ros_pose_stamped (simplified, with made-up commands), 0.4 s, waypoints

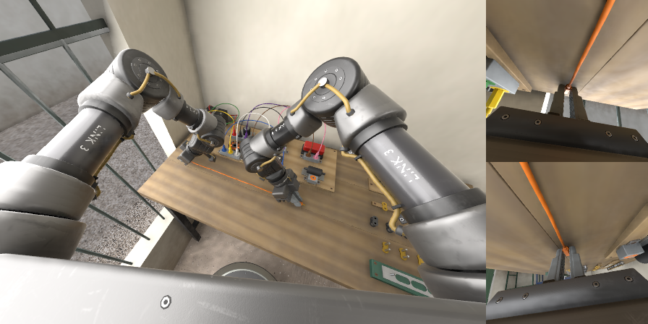R 406 -175 16, -22 -63 -74, 95 -33 0, 11. L 579 316 16, 23 63 -74, -94 33 0, 11. Base. Camera 125 7 577, 63 5 -78, 8 -100 0
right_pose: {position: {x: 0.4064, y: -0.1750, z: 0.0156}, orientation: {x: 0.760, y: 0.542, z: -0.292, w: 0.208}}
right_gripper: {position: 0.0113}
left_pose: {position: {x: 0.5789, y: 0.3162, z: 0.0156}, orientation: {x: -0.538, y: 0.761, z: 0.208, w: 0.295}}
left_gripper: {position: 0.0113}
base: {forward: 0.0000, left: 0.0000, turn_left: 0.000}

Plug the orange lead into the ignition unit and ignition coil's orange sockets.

right_pose: {position: {x: 0.4103, y: -0.1915, z: 0.0953}, orientation: {x: 0.810, y: 0.481, z: -0.289, w: 0.169}}
right_gripper: {position: 0.0002}
left_pose: {position: {x: 0.5764, y: 0.2920, z: 0.0961}, orientation: {x: -0.649, y: 0.682, z: 0.231, w: 0.246}}
left_gripper: {position: 0.0003}
base: {forward: 0.0001, left: 0.0000, turn_left: 0.000}
